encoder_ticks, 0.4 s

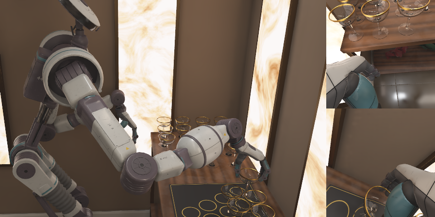R joints 52 57 -27 99 35 -74 48, 753 -493 877, 0 1 -100, 91 -41 -1, 75, tips 21 9 153, 30 105 155, 5 103 155. L joints 5 14 4 136 24 -104 23, 365 209 747, -42 -26 -87, -89 -8 46, 119, tips 21 14 152, 30 -130 154, 6 -130 154. Torso joints 467. Base. Camera -86 -1654 1732, 32 87 -38, 94 -33 4
2645,2694,1746,3175,2452,1205,2596,75,21,9,153,30,105,155,5,103,155,2106,2209,2089,3601,2322,868,2315,119,21,14,152,30,-130,154,6,-130,154,467,0,0,2048

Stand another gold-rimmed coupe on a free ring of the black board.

2639,2694,1735,3169,2443,1222,2603,60,21,21,153,30,97,154,5,98,154,2106,2209,2089,3600,2322,868,2314,119,21,13,152,30,-130,154,6,-130,154,468,0,0,2048
